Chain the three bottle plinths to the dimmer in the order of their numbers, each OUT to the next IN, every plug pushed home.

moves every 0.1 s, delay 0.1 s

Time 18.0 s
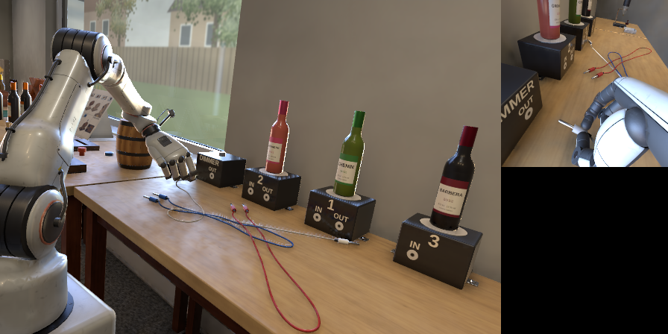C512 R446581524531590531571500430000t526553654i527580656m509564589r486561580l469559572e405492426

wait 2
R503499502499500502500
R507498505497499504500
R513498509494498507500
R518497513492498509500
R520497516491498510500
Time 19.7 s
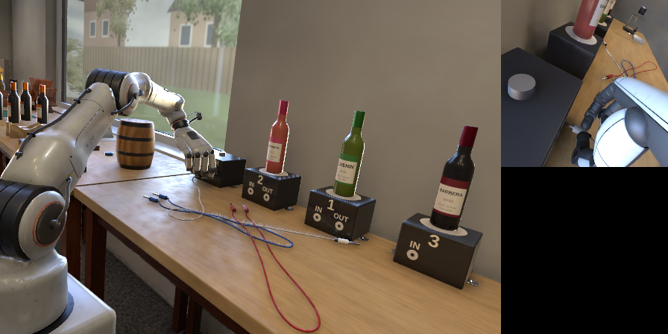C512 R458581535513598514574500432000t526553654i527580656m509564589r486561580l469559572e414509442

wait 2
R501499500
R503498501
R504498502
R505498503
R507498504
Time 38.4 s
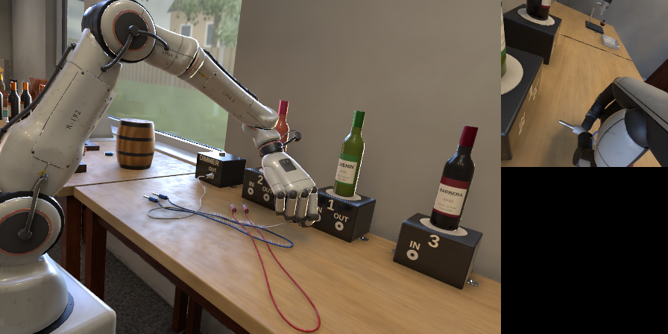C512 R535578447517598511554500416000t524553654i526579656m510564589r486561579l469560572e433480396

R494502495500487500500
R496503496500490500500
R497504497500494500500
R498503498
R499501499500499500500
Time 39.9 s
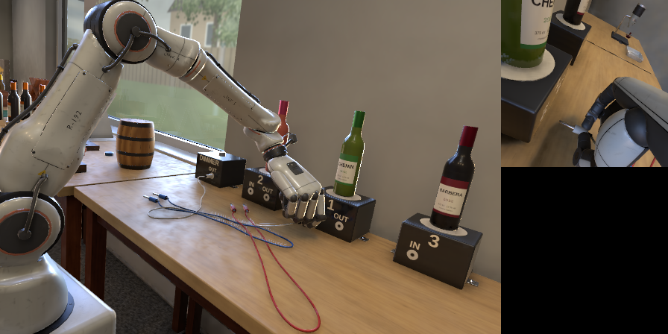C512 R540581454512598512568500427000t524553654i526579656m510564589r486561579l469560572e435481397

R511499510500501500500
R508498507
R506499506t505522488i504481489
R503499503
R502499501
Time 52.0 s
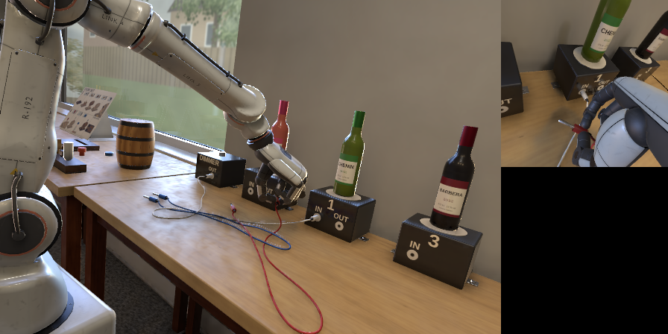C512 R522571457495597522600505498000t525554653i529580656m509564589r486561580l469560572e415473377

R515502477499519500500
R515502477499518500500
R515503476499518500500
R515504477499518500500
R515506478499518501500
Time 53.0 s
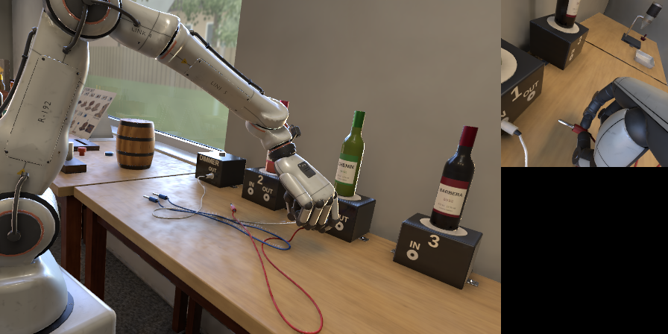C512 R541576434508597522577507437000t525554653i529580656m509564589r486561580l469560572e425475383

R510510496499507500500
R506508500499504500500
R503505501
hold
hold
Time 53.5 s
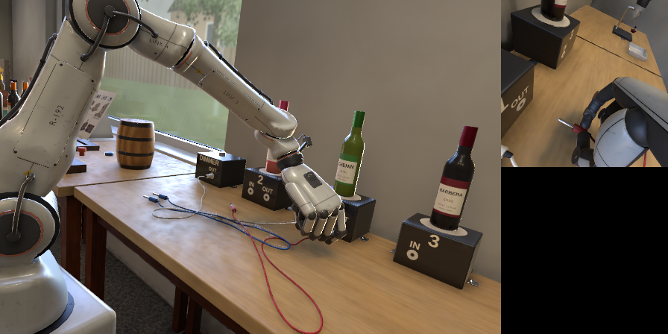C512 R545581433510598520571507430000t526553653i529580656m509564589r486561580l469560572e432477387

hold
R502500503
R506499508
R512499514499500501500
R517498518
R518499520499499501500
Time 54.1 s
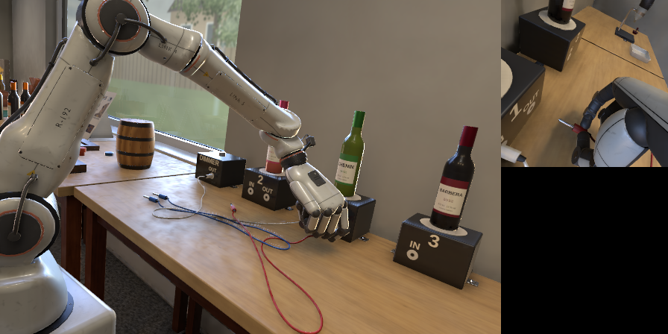C512 R548581437509598519571507430000t526553653i529580656m509564589r486561580l469560572e435479389

R517498520499499501500
R513498516
R509499511500500500500
R507499507
R506498505
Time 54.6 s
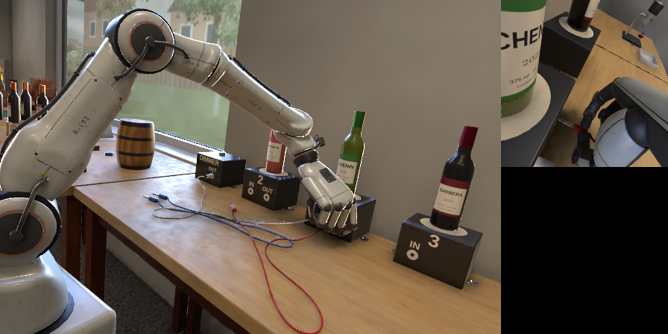C512 R556581446507598517571507430000t526553653i529580656m509564589r486561580l469560572e444484396

R504498504
R504497504t507520489
hold
R503498504t503519489i501481488
hold
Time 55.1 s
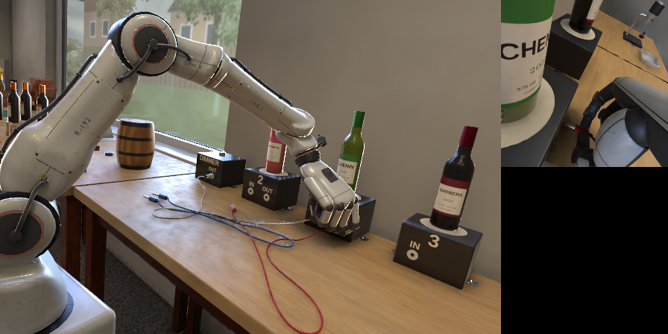C512 R557581447508598518571507430000t527553654i529580656m509564589r486561580l469559572e445485397

hold
Rt501518490i503482488r500501499
Rt500514493i503485492m500501498r500502498l500501499
Rt499509495i501489494m500501497l500501498
R498499499m500500499l500500499
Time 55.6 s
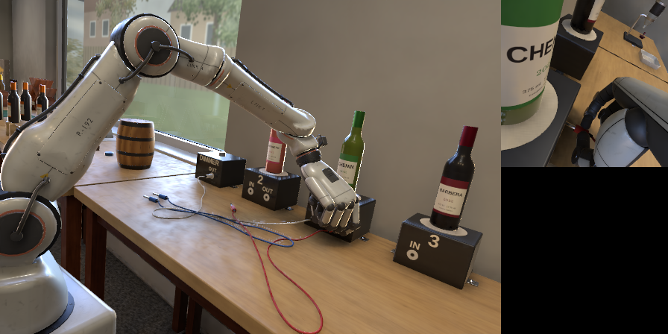C512 R558581448508598517571507430000t526553654i528580656m509565588r486562579l468560572e445486398

Rt500512494i501487492l501499500
Rt501514493i503486492m500500502r500499501l501499501
hold
Rt500512494i502488493
hold
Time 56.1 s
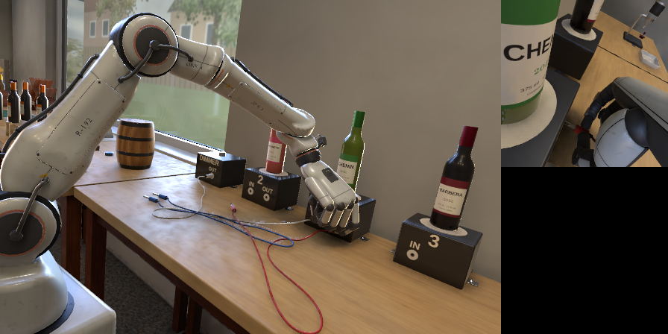C512 R557581448508598518571507430000t526553653i528580656m509565588r486561579l469559572e445486398

Rt500514493i502485491m500499500
Rt501513493i503486491r499501499
R500499500t500509496i502490494m500500499l500501499
R502499502t500510495i501488493
R503499503t500513494i502486492l501500500
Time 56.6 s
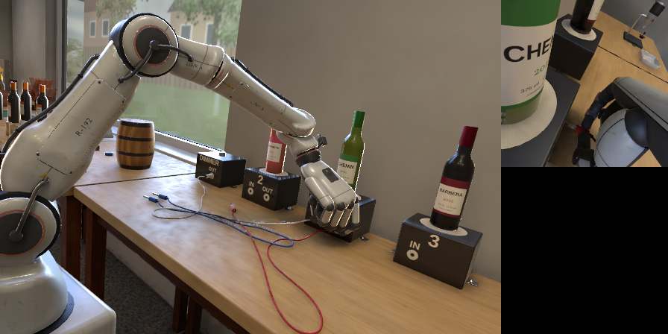C512 R557581448508598518571507430000t525553653i527580656m509564588r485562578l468560571e445486398

R502499503t500515492i502484490m500500501r500500501l501499501
R502499504t501517491i503482489
R502499504t501520489i503480487
R503499503
R503498504t502519490
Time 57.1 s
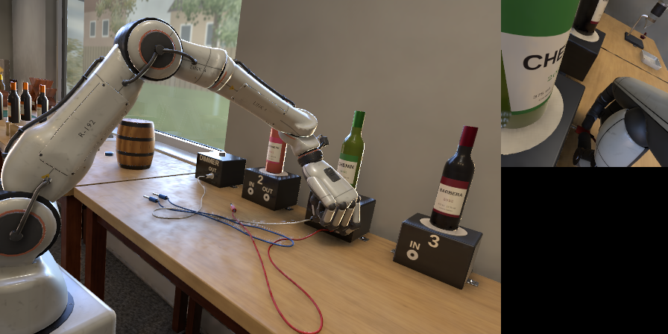C512 R559581449507598517571507430000t524553653i526581656m509564589r485562579l468559572e447487399

R503499505
R503499505
R503498505
R504498507
R506498508
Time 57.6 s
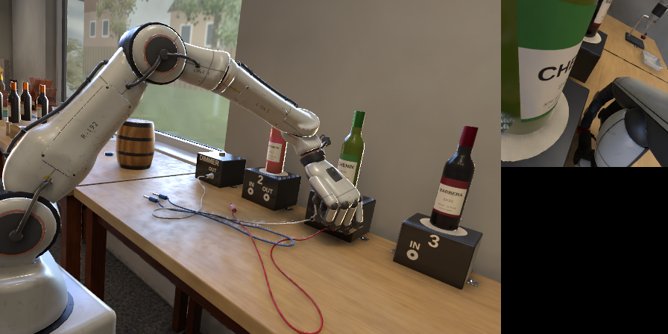C512 R561581451507598517571507430000t523554653i528581656m509564589r485562579l468559572e448488400

R506498509
R507499510
R506499509t507519490
R504498507
R503498506
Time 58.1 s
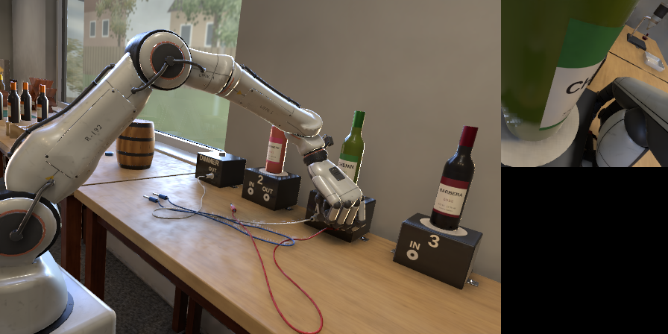C512 R563581453507598517571507430000t520554653i529581656m509564589r485562579l468559572e450490402

R503498506
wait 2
R502498504
R501498503t506514493i501484491
R500498502t502505498i500494497
R500498502t500499500i499500500
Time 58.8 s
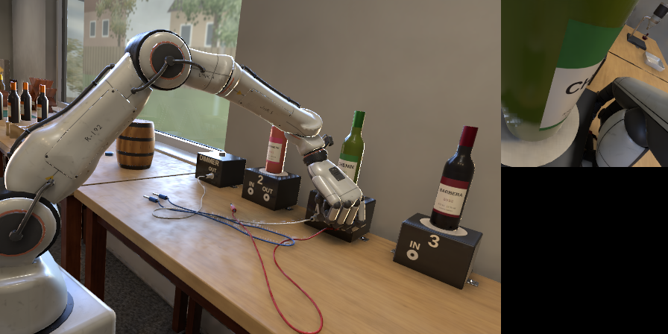C512 R563581453508598518571507430000t520554653i529581656m509564589r485562579l468559572e450490402

R500499502i499501500
Rt499498500i500502500
Rt500497500i501502500
R499499500t500496500i501503500
R498497499i500503500
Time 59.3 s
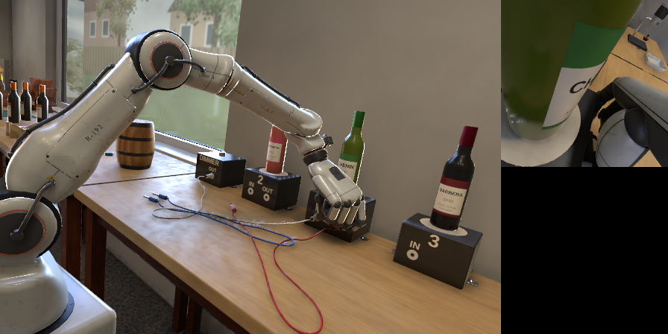C512 R563580454508598518571507430000t520552653i528583656m509564589r485562579l468559572e450490402

R497494497i500503500
R494490493i500502500
R488487490t501499500i499500500m500499505r500498503l501498503
R481486490500497500500t503499501i498500500m500497510r500498504l501498505
R474486493500494500500t503499501i497500500m500497511r500497509l501498508
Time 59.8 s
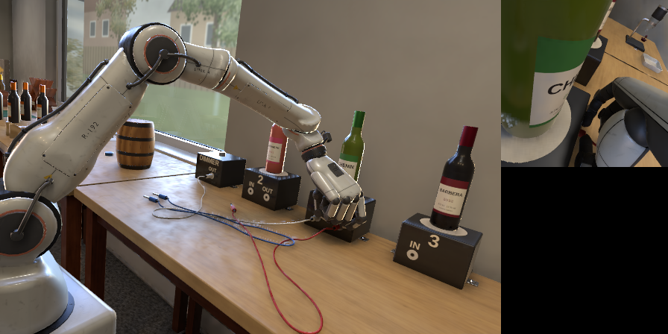C512 R560577451508598518571507430005t520549653i528586656m509564590r486561580l469559573e447488400

R467489500500490499500t503499501m500499510r500499506l501498507
R463492509499486499500r500500505l501499503
R460493516499483499500r500500503l501500502
R460494520500482499500m500500502r500500503l501500503
R459495521500481499500m500500502r500500503
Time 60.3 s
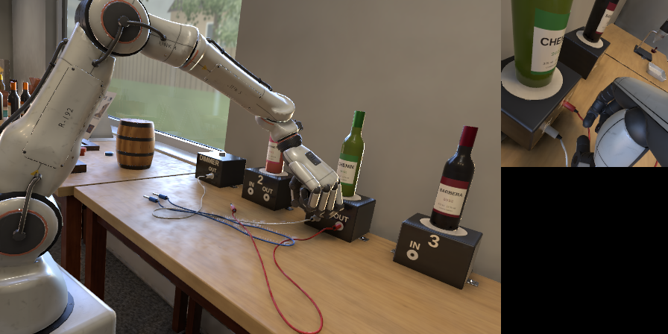C512 R543572453506598518585505447006t524547654i525587656m509562604r486559589l469556581e432478391

R459497522500481500500t501501500i500498500r500498503l500500503
R459498522500481500500t501503499i500498499m500501500l500500501
R460500521501481500500t501501500i500498500m500501500
R460502521501481500500t500503499i500497499m500500499r500500499l501500499
R460503522501481499500t500500501i500499501m500500501r500500501l501500500
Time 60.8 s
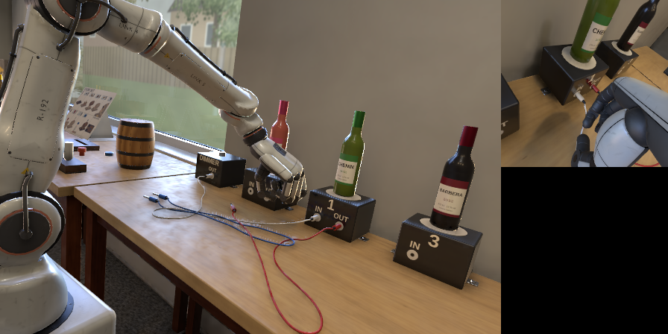C512 R520571464502598519598502480003t525549654i525585656m509562605r486557593l469556584e418474383

R460506522501481499500t500503499i500497499m500500499r500500499l501500499
R461509521501482500500t500499501i500501501m500500501r500500501l500500501
R465513519501484500500
R472516516502486500500
R481517511501490501500
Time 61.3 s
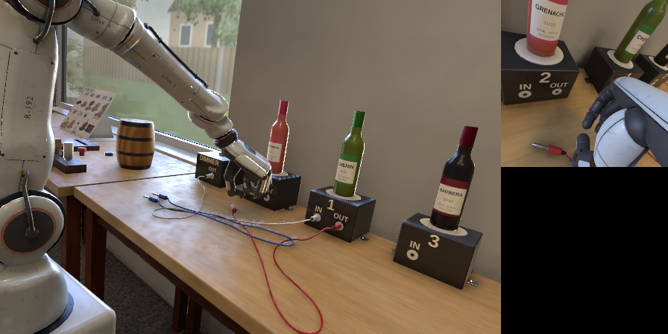C512 R498575475498598519599499513002t525550654i526584657m509561605r486557594l470556585e411472377

R489516506501495501500
R495512502501498501500
R499509500
hold
hold
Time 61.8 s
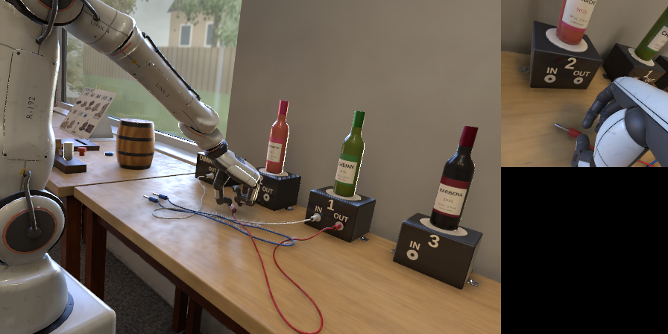C512 R492583478495598520597500523003t525549655i526585657m509561605r486557594l469556585e412473378

hold
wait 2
R500499500
R501499501
hold
hold
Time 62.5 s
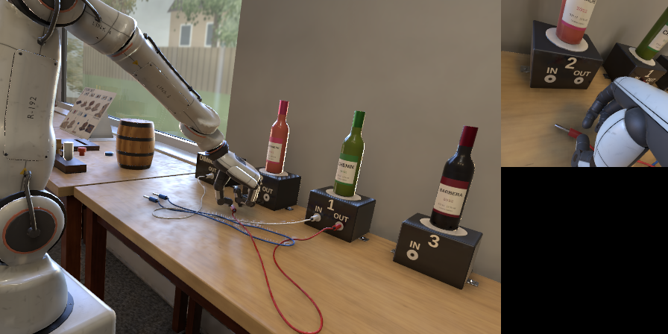C512 R493583479495598520597500523003t525549655i526585657m509562605r486557594l469556585e412473378

hold
R500500499
R499501500
R499502501
R498502501
R499503500
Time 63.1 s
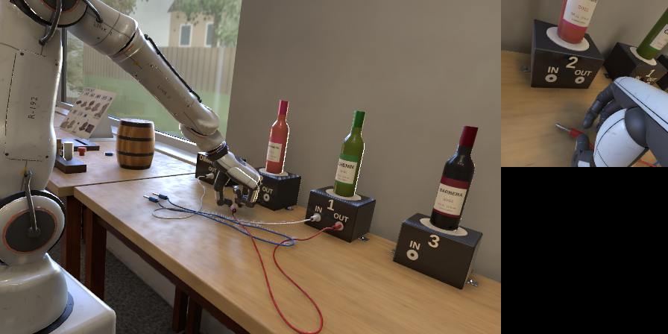C512 R492584479495598520597500523003t525549655i526585657m509562605r486557594l469556585e412473379

R500504500
R500505500
R500505499
R500505499
R500505499
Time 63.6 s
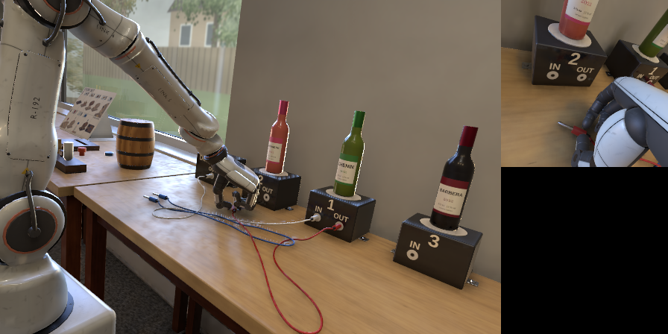C512 R492586479495598520597500523003t525549655i526585657m509562605r486557594l469556585e413473380

R500505499
R500505499
R500504499
R500499499
hold
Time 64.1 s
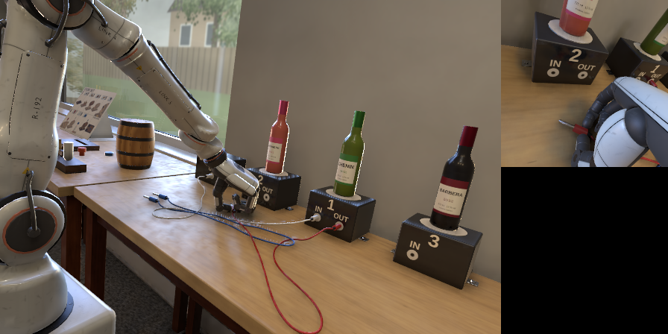C512 R492588479495598520597500523003t525549654i526585656m509562605r486557594l469556585e414473381

hold
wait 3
Rt500505500i500495500
hold
Ri501495500
R499500500t500505497i501494496m500500499r500500499l501500499
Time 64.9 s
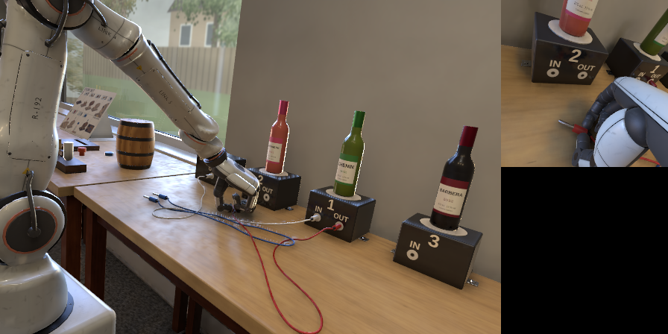C512 R492588479495598520597500523000t525552655i525582658m509561605r486557594l469556585e414473381

Rt502514492i503486491m500500496r500500496l501500496
Rt503522487i504479486m500499495
R500499499i504480488m500500495r500500496l501501496
Rt503521489i503479488m500500495r500500496l501501496
Rm500500495r500500496
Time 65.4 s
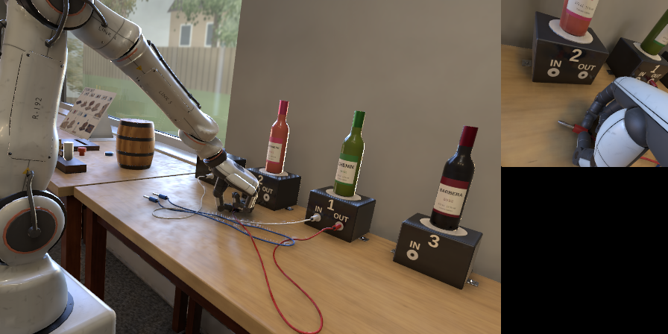C512 R492588479495598520597500523000t525554653i527580656m509561599r486557589l470556580e414473381

Rm500500496r500501496l500501497
Ri502480488m500500496r500501496l500501497
R500498499m500500496r500501496l500501497
R500495499
R500491500m500501497r499501497l500501497
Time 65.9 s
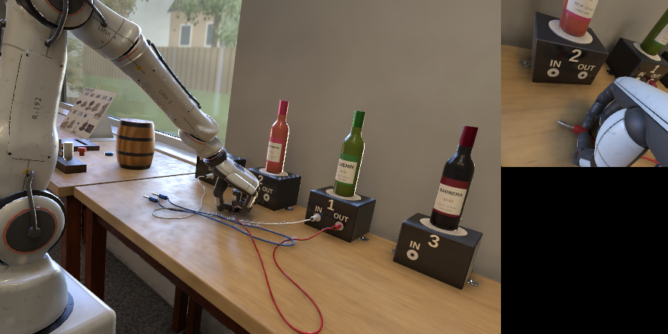C512 R492588479495598520597500523000t524554654i526580656m509561592r486558583l470558575e414473380

R499487500500502500500
R498485500500504500500
R497485502500508500500t504521488m500502499r500502499
R496488503500511500500
R495492505500514500500
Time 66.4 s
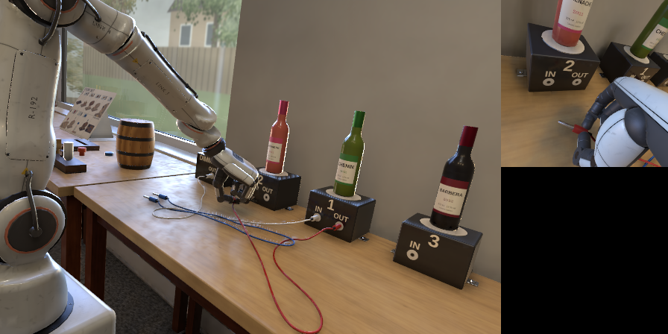C512 R491581480497598521599500514000t524554654i526580656m509563590r486559580l469559573e412473378

R495495505500517500500r499502499
R494496506500518500500
R494497506500518500500
R494497506499518500500
R494499505499518500500
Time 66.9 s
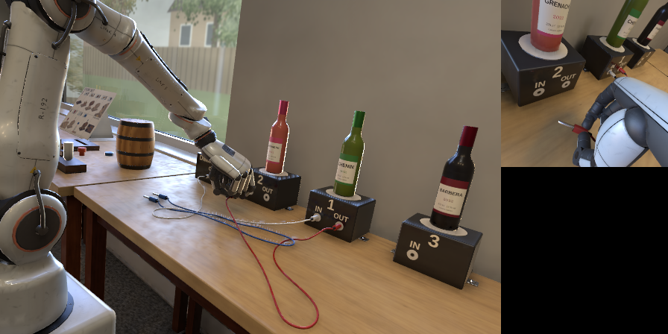C512 R489578483504598521598500482000t524554654i526580656m509564589r485561579l469559572e413473384

R494500506500518500500
R494500506500518500500
R494500506500517501500
R493501506500517501500
R494502505500517500500
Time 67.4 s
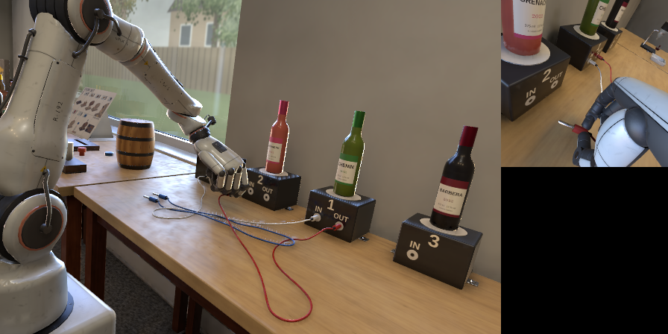C512 R485578486511598519587500450000t524554654i526580656m509564589r485561579l469559572e416476395

R495502505500516500500
R496503504500513501500
R497504503499509501500
R499504501500505500500
R500503500500502500500
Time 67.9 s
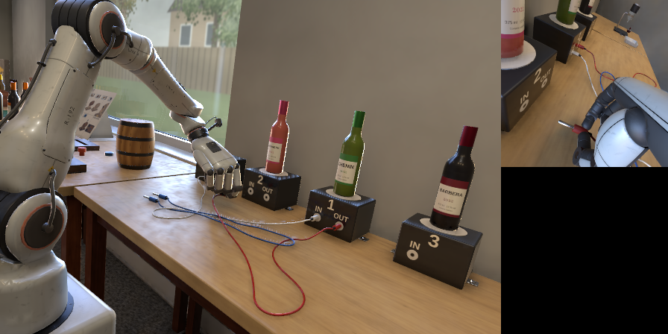C512 R483580488515598515572500431000t524554654i526580656m509564589r485561579l469559572e418480405

hold
hold
hold
R502499502500501501500
R506499506
R512500512499502501500
